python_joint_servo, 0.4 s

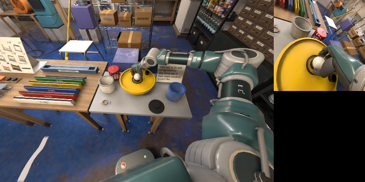R joints 95 56 -107 99 79 -41 18, 593 -176 125, 0 -1 -100, 86 51 -1, 46, tips 15 15 124, 21 75 126, 4 76 125, -12 70 122, -27 71 109. Torso joints 645. Base. Camera 124 -27 598, 58 -18 -80, -31 -95 0
arm.servo_j([1.650, 0.972, -1.862, 1.728, 1.379, -0.723, 0.318])
arm.gripper.move(0.046)
arm.move_thumb(0.015, 0.015, 0.124)
arm.move_index(0.021, 0.075, 0.126)
arm.move_middle(0.004, 0.076, 0.125)
arm.move_ring(-0.012, 0.070, 0.122)
arm.move_little(-0.027, 0.071, 0.109)
torso.move(0.645)
base.move(0.000, 0.000, 0.000)

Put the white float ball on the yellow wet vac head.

arm.gripper.move(0.096)
arm.move_thumb(0.016, -0.034, 0.109)
arm.move_index(0.021, 0.124, 0.111)
arm.move_middle(0.004, 0.127, 0.110)
arm.move_ring(-0.013, 0.119, 0.112)
arm.move_little(-0.031, 0.107, 0.100)
